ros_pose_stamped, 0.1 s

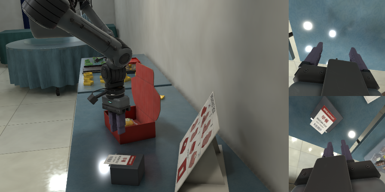R 221 -400 1019, 0 0 -100, 65 -76 0, 26. L 200 685 936, 0 -1 -100, 4 -100 1, 80. Base. Camera 222 -1498 1479, 9 95 -30, 99 -10 -4
right_pose: {position: {x: 0.2210, y: -0.4003, z: 1.0186}, orientation: {x: 0.939, y: 0.344, z: 0.000, w: 0.001}}
right_gripper: {position: 0.0262}
left_pose: {position: {x: 0.2001, y: 0.6847, z: 0.9357}, orientation: {x: 1.000, y: 0.019, z: -0.001, w: 0.003}}
left_gripper: {position: 0.0798}
base: {forward: 0.0000, left: 0.0000, turn_left: 0.000}

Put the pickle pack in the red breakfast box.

right_pose: {position: {x: 0.2211, y: -0.4003, z: 1.0186}, orientation: {x: 0.939, y: 0.344, z: 0.000, w: 0.002}}
left_pose: {position: {x: 0.2000, y: 0.7349, z: 0.9358}, orientation: {x: 1.000, y: 0.009, z: -0.001, w: 0.002}}
base: {forward: -0.0001, left: 0.0000, turn_left: 0.000}
